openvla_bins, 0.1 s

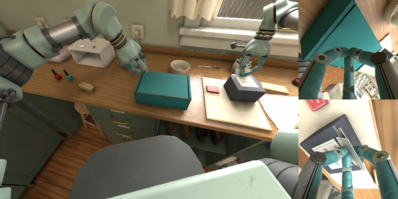R 470 -130 559, -4 83 56, 91 -20 36, 3, tips 0 -10 148, 11 7 146, -5 0 144. L -23 -129 506, 50 46 73, 31 -89 34, 0, tips 0 9 146, 7 -2 146, -6 -2 147. Base. Camera 446, 0 -64 -77

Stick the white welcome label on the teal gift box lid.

128 127 127 128 128 128 0 128 128 128 128 128 128 128 128 128 128 128 128 128 128 128 0 128 128 128 128 128 128 128 128 128 128 128 128
